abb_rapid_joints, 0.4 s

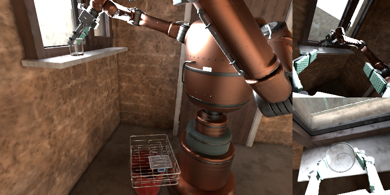R joints 96 79 -78 104 66 -87 -93, 720 -453 1131, 49 -41 -77, -64 -77 0, 78. L joints 59 39 -7 94 -63 71 -27, 545 33 1298, 1 -100 -8, -99 -2 15, 138. Torso joints 343. Camera 885 554 1182, -50 -78 -38, -85 53 2
T_ROB_R: MoveAbsJ [96.1,79.1,-78.4,104.3,66.1,-86.9,-93.4], vmax, fine, tool0;
T_ROB_R: g_MoveTo 77.8;
T_ROB_L: MoveAbsJ [59.0,38.8,-6.7,94.3,-63.0,70.9,-27.4], vmax, fine, tool0;
T_ROB_L: g_MoveTo 138.0;
Set_torso [343.2];

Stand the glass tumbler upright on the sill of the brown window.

T_ROB_R: MoveAbsJ [94.9,79.2,-78.7,105.0,65.2,-86.0,-92.5], vmax, fine, tool0;
T_ROB_R: g_MoveTo 69.8;
T_ROB_L: MoveAbsJ [59.1,38.7,-6.7,94.2,-63.0,70.9,-27.5], vmax, fine, tool0;
